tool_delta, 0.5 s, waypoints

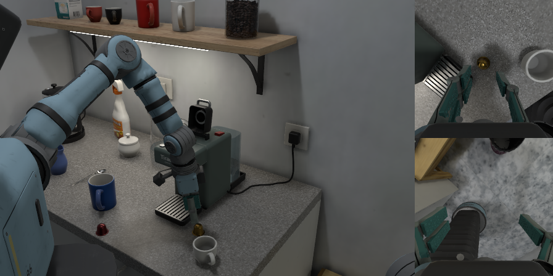R 231 548 310, 0 100 0, 16 0 -99, 120. L -43 614 884, 12 98 14, 12 12 -98, 47. Camera 698, 0 41 91, 100 1 0

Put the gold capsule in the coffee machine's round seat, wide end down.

R500500500 L506497555
